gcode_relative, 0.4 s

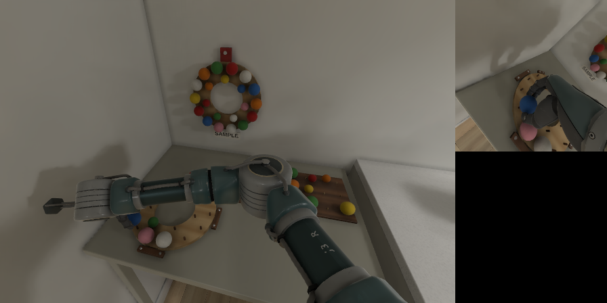R 524 217 70, 0 0 -100, 100 0 0, 37, tips 15 20 124, 23 72 125, 7 72 125, -10 42 59, -21 41 54. Base. Head -7 36. Camera 141 -12 557, 81 -11 -58, -13 -99 0

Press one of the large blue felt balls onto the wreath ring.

G91 G1 X-0.4 Y0.1 Z-22.8 A0.0 B0.0 C0.0 S20.5
M100 (thumb) 1.7 19.8 -6.3
M100 (index) -0.7 -10.4 -2.3
M100 (middle) -0.6 -10.0 -3.1
M100 (ring) 0.1 0.4 -1.3
M100 (little) -0.3 0.5 -1.1
